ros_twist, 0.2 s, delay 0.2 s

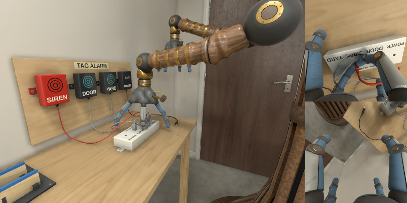R 585 43 292, 1 3 -100, 95 30 2, 195, tips 0 -110 179, 109 0 179, 0 109 179, -109 0 179. L 446 400 44, 4 6 -100, -81 58 1, 6, tips 0 12 162, 121 0 174, -1 -13 162, -121 0 174. Base. Camera -78 767 302, 75 -62 -23, -64 -77 -1

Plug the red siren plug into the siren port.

right_twist: {linear: {x: 0.000, y: 0.000, z: 0.000}, angular: {x: 0.00, y: 0.00, z: 0.00}}
right_gripper: {position: 0.195}
right_thumb: {thumb_x: 0.000, thumb_y: 0.000, thumb_z: 0.000}
right_index: {index_x: 0.000, index_y: 0.000, index_z: 0.000}
right_middle: {middle_x: 0.000, middle_y: 0.000, middle_z: 0.000}
right_ring: {ring_x: 0.000, ring_y: 0.000, ring_z: 0.000}
left_twist: {linear: {x: -0.002, y: -0.001, z: 0.000}, angular: {x: 0.00, y: 0.00, z: 0.00}}
left_gripper: {position: 0.022}
left_thumb: {thumb_x: 0.000, thumb_y: 0.011, thumb_z: 0.002}
left_index: {index_x: 0.021, index_y: 0.000, index_z: -0.014}
left_middle: {middle_x: 0.005, middle_y: -0.005, middle_z: -0.003}
left_ring: {ring_x: -0.020, ring_y: 0.000, ring_z: -0.014}
cmd_vel: {linear: {x: 0.000, y: 0.000}, angular: {z: 0.00}}
